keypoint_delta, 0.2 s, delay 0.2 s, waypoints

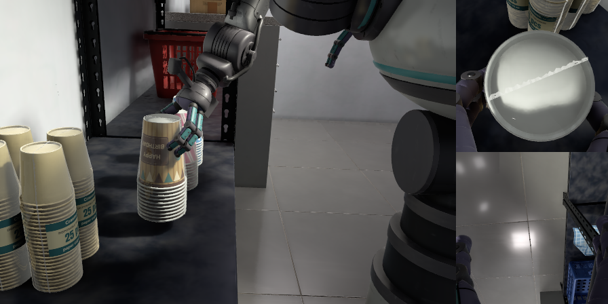R 226 61 646, 0 100 0, -100 0 0, 83, tips 0 -50 96, 8 49 97, -8 49 97. L -82 161 484, -51 71 -50, -70 0 71, 52, tips 0 34 96, 8 -28 97, -8 -30 97. Camera 290, 1 34 94, 100 -4 0

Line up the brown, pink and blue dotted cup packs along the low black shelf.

R500500500 L493500504511499489492499509t500487500i500508499m500512499
